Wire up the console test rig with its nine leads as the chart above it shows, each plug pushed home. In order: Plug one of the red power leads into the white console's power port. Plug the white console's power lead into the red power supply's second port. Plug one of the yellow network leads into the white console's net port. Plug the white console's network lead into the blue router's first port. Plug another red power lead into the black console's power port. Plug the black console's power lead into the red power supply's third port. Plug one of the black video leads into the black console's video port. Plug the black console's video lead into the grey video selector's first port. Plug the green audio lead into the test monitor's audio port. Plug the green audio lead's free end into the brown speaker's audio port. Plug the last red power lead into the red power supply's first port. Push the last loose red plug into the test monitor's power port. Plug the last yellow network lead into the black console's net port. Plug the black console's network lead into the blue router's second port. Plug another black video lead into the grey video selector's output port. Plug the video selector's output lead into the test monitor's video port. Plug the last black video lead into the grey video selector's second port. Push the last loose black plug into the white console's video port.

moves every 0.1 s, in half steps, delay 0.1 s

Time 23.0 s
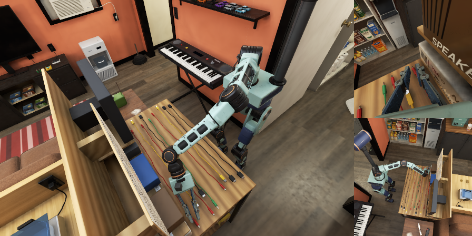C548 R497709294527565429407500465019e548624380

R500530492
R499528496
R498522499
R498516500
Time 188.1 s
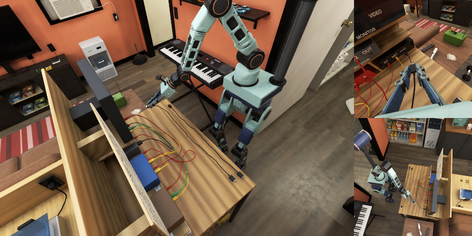C548 R444676441424564490487500599019e537553447

R490470461500464500500
R488472460498464500500
R476478452498466500500
R462488446500470500500
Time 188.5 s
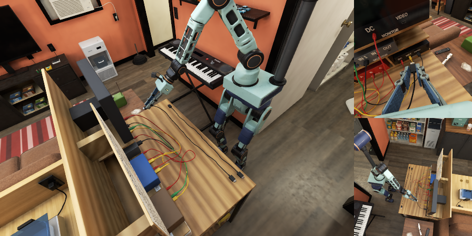C548 R442669432429564471461499592019e539551458

R440496443500476498500
R424502443500484498500
R423508441500490500500
R439516437500494500500
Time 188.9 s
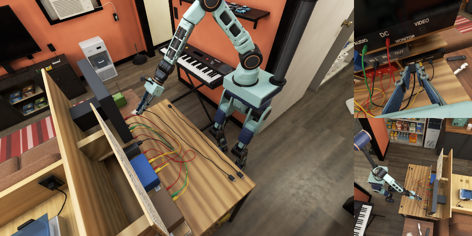C548 R430668420437566459445500584019e530557466

R475524440500496500500
R508530449
R521526460
R516518471
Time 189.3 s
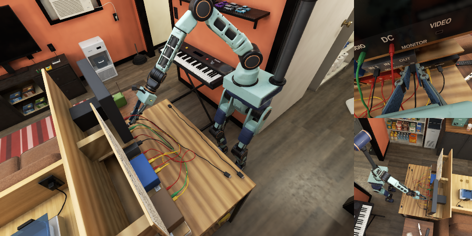C548 R423673407438566456442500582019e523564461

R507508486502500500500
R503504497
hold
hold
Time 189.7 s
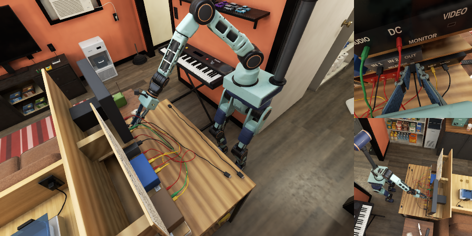C548 R425675404438566457443499582019e523564455

hold
R495502497499500502500
R490502494497500505500
R488502493
R488500493499500502500
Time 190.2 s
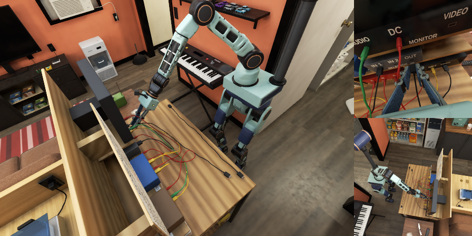C548 R424675403437564456442499582019e523564453

R490498494
R492500494
R492500494
R490500492
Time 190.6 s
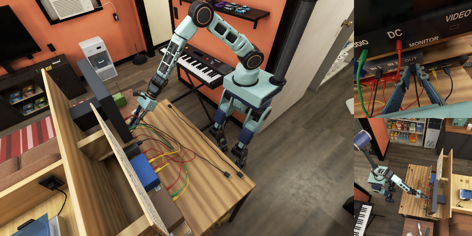C548 R422675402437564456442499582019e522566453

hold
hold
hold
R488500493
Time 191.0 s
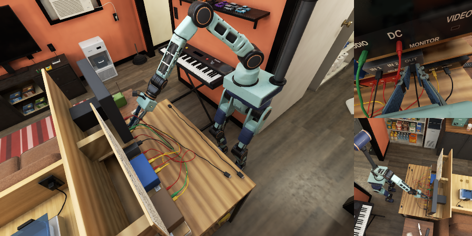C548 R422675401437564456442499582019e521566453

R483498488
R480498486
R478500485
R483498488
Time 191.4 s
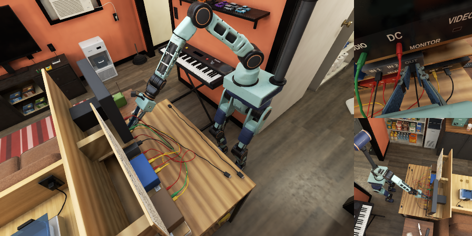C548 R421675401437565457442499582019e521567454

hold
R488500493
R495500495
R498500499
